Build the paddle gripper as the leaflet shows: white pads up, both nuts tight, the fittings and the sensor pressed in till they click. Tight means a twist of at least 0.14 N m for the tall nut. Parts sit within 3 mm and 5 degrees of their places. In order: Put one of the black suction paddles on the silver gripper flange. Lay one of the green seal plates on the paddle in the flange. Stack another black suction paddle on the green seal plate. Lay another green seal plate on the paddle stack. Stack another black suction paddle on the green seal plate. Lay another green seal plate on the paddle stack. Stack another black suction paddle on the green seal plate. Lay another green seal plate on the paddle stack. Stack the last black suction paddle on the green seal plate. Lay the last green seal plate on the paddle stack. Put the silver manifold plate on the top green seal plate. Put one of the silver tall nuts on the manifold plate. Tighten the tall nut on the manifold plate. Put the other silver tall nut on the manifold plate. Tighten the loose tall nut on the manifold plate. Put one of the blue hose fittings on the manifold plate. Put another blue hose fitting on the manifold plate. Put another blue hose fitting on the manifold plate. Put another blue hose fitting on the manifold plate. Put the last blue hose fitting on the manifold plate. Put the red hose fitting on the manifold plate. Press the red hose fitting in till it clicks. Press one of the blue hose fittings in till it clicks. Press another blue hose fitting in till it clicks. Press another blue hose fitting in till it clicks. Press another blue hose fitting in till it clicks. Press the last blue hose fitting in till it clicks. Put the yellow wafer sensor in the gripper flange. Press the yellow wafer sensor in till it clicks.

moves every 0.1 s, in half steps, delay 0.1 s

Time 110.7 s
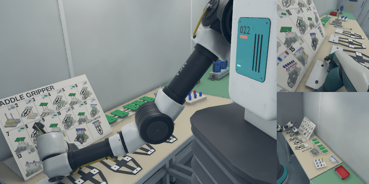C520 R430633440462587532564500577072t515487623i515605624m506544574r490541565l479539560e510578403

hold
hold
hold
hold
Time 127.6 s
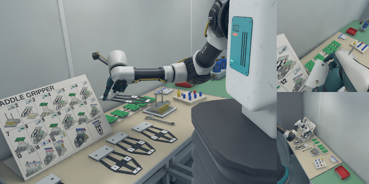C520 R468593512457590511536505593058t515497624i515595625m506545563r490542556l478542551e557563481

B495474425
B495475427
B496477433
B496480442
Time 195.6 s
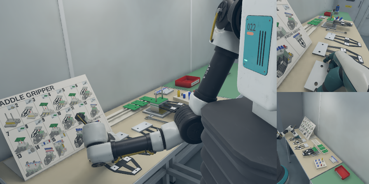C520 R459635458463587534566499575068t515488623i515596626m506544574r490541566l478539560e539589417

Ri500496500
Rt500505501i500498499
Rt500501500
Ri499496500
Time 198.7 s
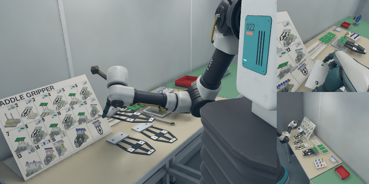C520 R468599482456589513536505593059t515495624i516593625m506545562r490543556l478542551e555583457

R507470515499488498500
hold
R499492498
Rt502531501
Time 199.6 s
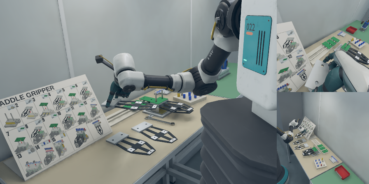C520 R470592487456589508527505596059t515495624i516593625m506545562r490543556l478542551e560572473

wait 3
Rt503531501 B500498497
B501493487
B502484471
B503476455
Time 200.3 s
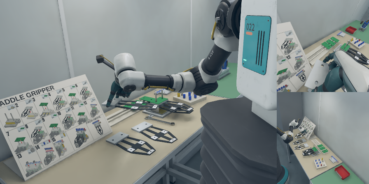C520 R471592489456589509529505596059t516495625i516593625m506545562r490543556l478542551e561572474

B503469442
R500498503 B504464434
B504461429
B503461429
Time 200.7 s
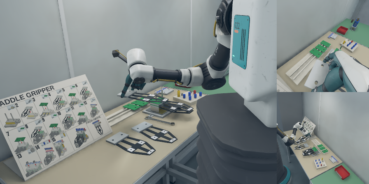C520 R488593517458589515543505590059t517495625i516593625m506545562r490543556l478542551e575571488

B503463432
B503468441
B503476454
B502484468
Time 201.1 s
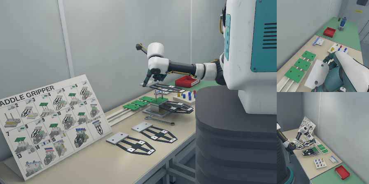C520 R515593547461589523560505580059t517495625i516593625m506545562r490543556l478542551e593572501

B501493485
hold
hold
hold
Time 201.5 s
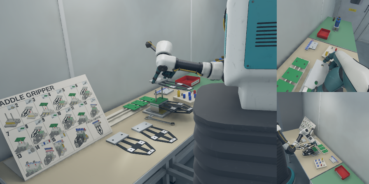C520 R524592554463589525564505576059t517495625i516593625m506545562r490543556l478542551e600573504

hold
Rt500531501
hold
hold
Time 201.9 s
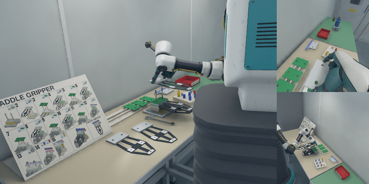C520 R524592554463589525564505576059t516495625i516593625m506545562r490543556l478542551e600572504

hold
R498512494
R498528497
R498536497
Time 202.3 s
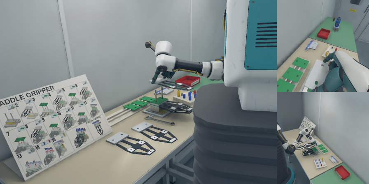C520 R524593554463589525564505577059t516495624i516593625m506545562r490543556l478542551e600573504

R499528498
R500516497
R500506497
hold
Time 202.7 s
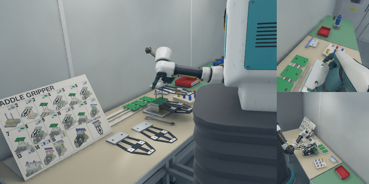C520 R524599554463589525564505576059t516495624i516593625m506545562r490543556l478542551e600576500

hold
hold
hold
R500498500501500502500
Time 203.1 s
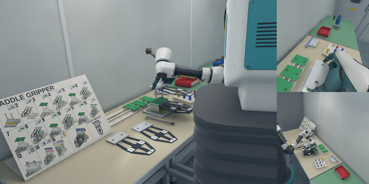C520 R524600554463589525564505576059t516495624i516593625m506545562r490543556l478542551e600576500

R501502502
R502506499
R500506497
R499506496
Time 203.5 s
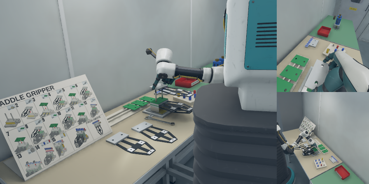C520 R524601554462589526564505577059t516495624i516593625m506545562r490543556l478542551e600576500

R499508498
R499508498
R502508499
R500508497
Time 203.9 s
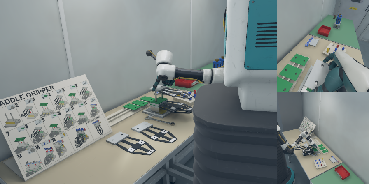C520 R524603554462589526564505577059t516495624i516593625m506545562r490543556l478542551e600577498

R500508497
R500508497
R500508497
R499508498
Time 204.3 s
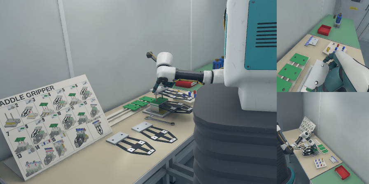C520 R524605554462589526564505577059t516495624i516593625m506545562r490543556l478542551e601578497

R499506498
R499500498502500499500
hold
hold
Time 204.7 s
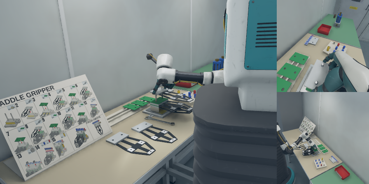C520 R524607554462589526564505576059t516495624i516593625m506545562r490543556l478542551e600579496

hold
R498512497501500494500
R495530496500500490500
R495544496500500490500
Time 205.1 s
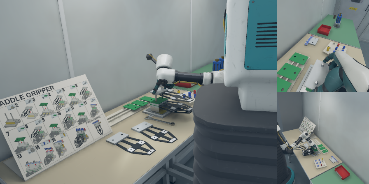C520 R524607554464589526564504577059t516494624i516593625m506545562r490543556l478542551e599579495

R495544496501500492500
R498536497
R499524498
R500512497
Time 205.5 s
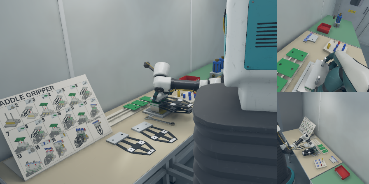C520 R524616554469591526564500576059t516495624i516593625m506545562r490543556l478542551e595584489

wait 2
R499496498
hold
Rt500515502i500483501
R499494498t500501500i500500501
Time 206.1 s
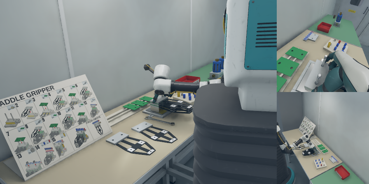C520 R524618554469591527564500576059t516494624i516593625m506545562r490543556l478542551e595584488

Rt500498500i500502500
R499492498t500496500i500504500
R500482497t500495499i500511498m500499503r500499502l500499501
R500464497t500496499i500511498m500499507r500497503l500498505
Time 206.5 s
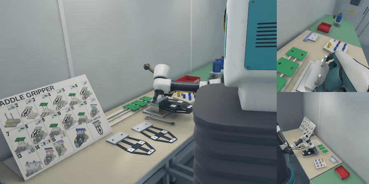C520 R523618554469591527564500576066t516491624i516598625m506545562r490543556l478542551e595584488

R500438497i500506498m500498507r500498506l500499504
R499414498m500500506r500499504l501498504
R487412503499488498500m500500505l501499504
R467436510496466495500r500500502l501499504
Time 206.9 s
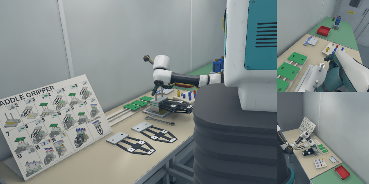C520 R523605554469591527564500577070t515488623i516602625m506543571r490540561l478539556e596581493

R451466518495444491500m500500503r500500502
R440496521493432490500r500500502
R439516522494430492500r500500502l500500501
R436526522494428495500r500500502
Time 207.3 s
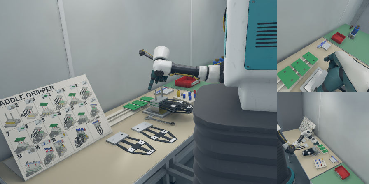C520 R514600557467594511532500595070t515487623i516602625m506543574r490540564l479539559e597575502

R436532522493426498500r500500502
R436534522493426500500
R437536520495430504500
R442536520498434507500
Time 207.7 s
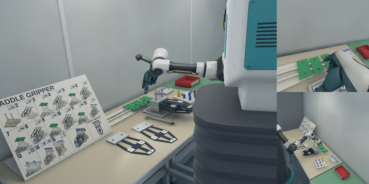C520 R502607561469594490484505599070t515487623i516602625m506543574r490540566l479539560e595571507

R447536516497438510500
R451536515497444510500
R456536511500450510500
R460538510500454510500
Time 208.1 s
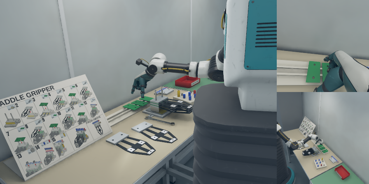C520 R492614564471593476446505584070t515487623i516602625m506543574r490540566l479539560e587570508

R466540506500460510500
R472538506502468509500
R480536500502478509500
R489532499502488506500
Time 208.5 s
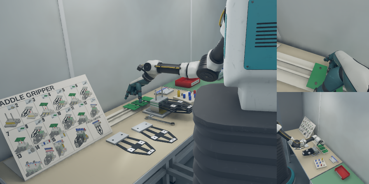C520 R485623565473591468426501567070t515487623i516602625m506543574r490540566l479539560e576569508

R498524497502494503500
hold
hold
hold
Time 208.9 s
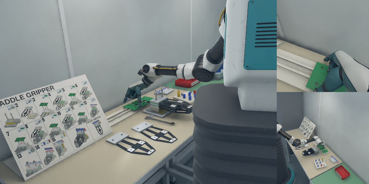C520 R484627565472591468423499564070t515487623i516602625m506543574r490540566l479539560e571569507

hold
R500496497
hold
R500502497499500498500
R503510498
R503518498
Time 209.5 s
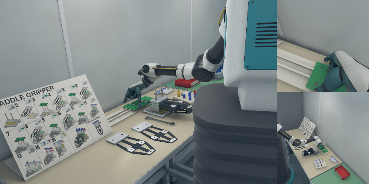C520 R484628565473591468423500564070t515487623i516602625m506543574r490540566l479539560e570569507

R502520496
R502516496
R500508497
hold
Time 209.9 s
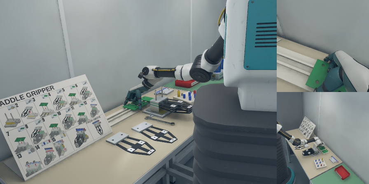C520 R484632565473591467423500564070t515487623i516602625m506543574r490540566l479539560e568569507

R500496497
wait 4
R504494495
hold
hold
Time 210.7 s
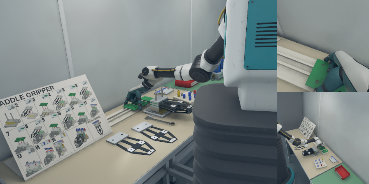C520 R484632565473591468423500564070t515487623i516602625m506543574r490540566l479539560e568569506

hold
Rt499505501i499495500
hold
Rt500507501i500497500
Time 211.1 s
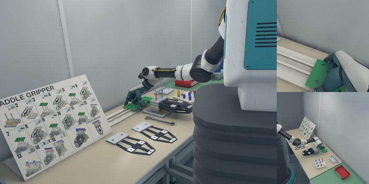C520 R485632565473591468423500564065t515490624i515597626m506543574r490540566l479539560e568569506

Rt500505501i500504499
Rt500510502i501500500m500500498r500500499l500500499
Rt500514503i500493501m500500497r500500497l501500497
Rt500513503i500489502m500500497
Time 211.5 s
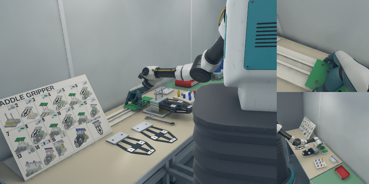C520 R485632565473591468423500564061t515494624i515597626m506543573r490540565l479539559e568569507

Ri500489502m500500497r500500497l501501497
Rt501514502m500500497r500500497l501501497
Ri500491501m500500497r500500497
Rm500500497r500500497l500500498
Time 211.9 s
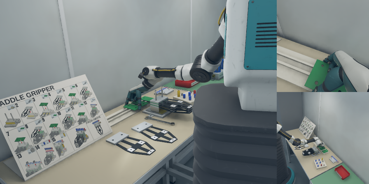C520 R485632565473591468423500564061t515493625i515595627m506543569r490540561l479540555e568569507

hold
R502490496500502500500m500500497r500501497l500500498
R505476496
R508458497502508499500t500515502m500500497l500501498
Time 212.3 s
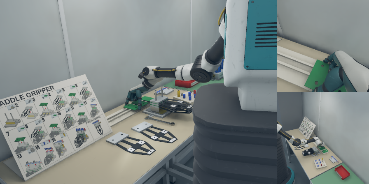C520 R485631565472591468424500565060t516494624i515594627m506543566r491540558l479540553e569569507

R514448495502516496500
R520444493504526495500t500505501m500501498r499501499l500501499
R527444489502534493500t500503500i500503499l500501499
R523454487502532496500t499493498i499515497m500500511r500499509l500498508
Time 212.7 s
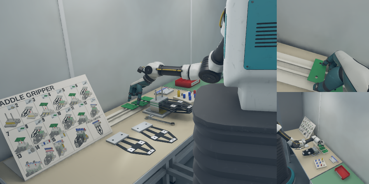C520 R487622565471592473432501574040t516508627i516582629m506544563r490541557l479541551e578571507

R514472492500520500500t499491498i499515497
Rt499494498
Rt500500499i500507498
R499498498500500500500t500503500i500505498
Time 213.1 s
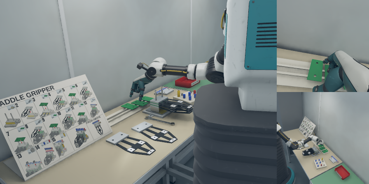C520 R490618564469592477442501581051t515502625i515592627m506543574r490540566l478539559e585571507

R500496497t500505500i500507498
Rt500505500i500509498
hold
Rt500504500
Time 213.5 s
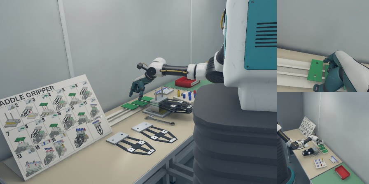C520 R490618564469592477442501581049t515507624i515598626m506544574r490540566l478539559e585571507

Rt500504500
Rt500504500
Rt500503500
Rt500503500
Rt500503500
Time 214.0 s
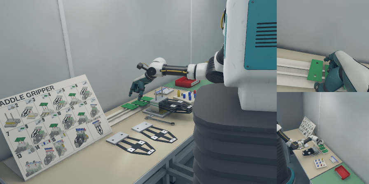C520 R490618564469592477442501581045t515512624i515601625m506544574r490540566l478539559e585571507

hold
Rt500502500
Rt500502500
Ri500496501m500500499
Rt500498500i500499500m499500500
Rt500502500i500497500m499500500
Rt500502500i500497500m500500501
Rt500502500i500495500m501500500
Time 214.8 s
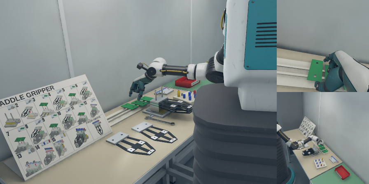C520 R490618564469592477442501581042t515515625i515599626m506544574r490540566l478539559e585571507

Rt500501500i500496500
Rt500501500i500496500
Ri500496500
Rt500501500i500496500
R497498500500496500500t500477500i500507500
R490502503500492500500t500471498i500515498
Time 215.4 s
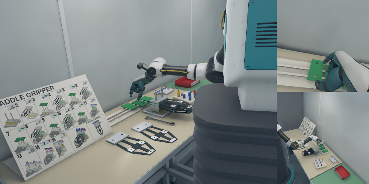C520 R490618564469592477442501581035t515517625i515590626m507544574r490540566l478539559e585571507

R479508509498484501500t500475498i500514498
R470516513498476504500
R465520514499472506500
R469522512499476506500
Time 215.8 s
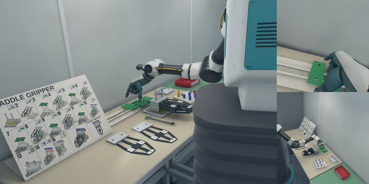C520 R486621566471591472432501573072t515488623i515606624m507544574r490540566l478539559e578570507

R478522507500482503500
R488524501500490503500
R496520498
hold
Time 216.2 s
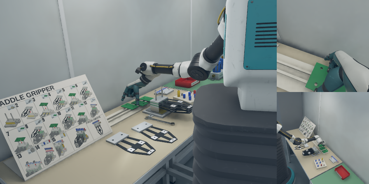C520 R481626568472590468425500566072t515488623i515606624m507544574r490540566l478539559e566567508

hold
hold
hold
R503500498
R503502498502500499500
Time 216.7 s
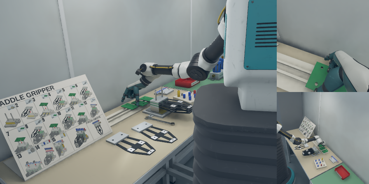C520 R481627568472590468425500566072t515488623i515606624m507544574r490540566l478539559e565567507

R504504495
R504504495
R505506496
R503504498
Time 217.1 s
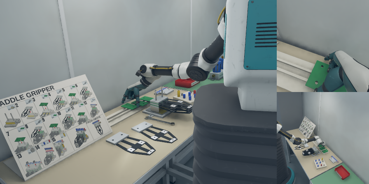C520 R482629567472591469425500566072t515488623i515606624m507544574r490540566l478539559e565567507

R500506497
R500506497
R502506496
R502504496
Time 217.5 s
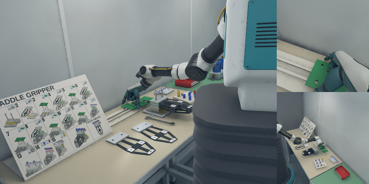C520 R482631568472591469425500566072t515488623i515606624m507544574r490540566l478539559e563567507

R502502496
hold
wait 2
Rt500509501i500495501
hold
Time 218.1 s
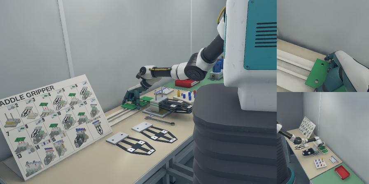C520 R482632568472591469425500566071t515488623i515606624m507544574r490540566l478539559e563567507

Rt500508501i500491501
Rt500506500i500492501
Rt500502501i500497501
Rt500508501i500494501m500500499r500500499
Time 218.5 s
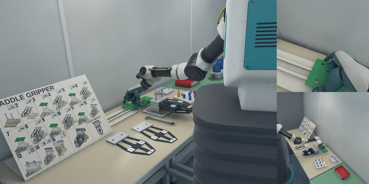C520 R482632568472591469425500566060t515496624i515598625m507544574r490540566l478539559e563567507

Rt500514501i500489502m500500497r500500497l501501498
Rt500516501i500485502
Rm500500497r500500497l501501497
Rm500500497r500500497
Ri501485502m500500497l500500498
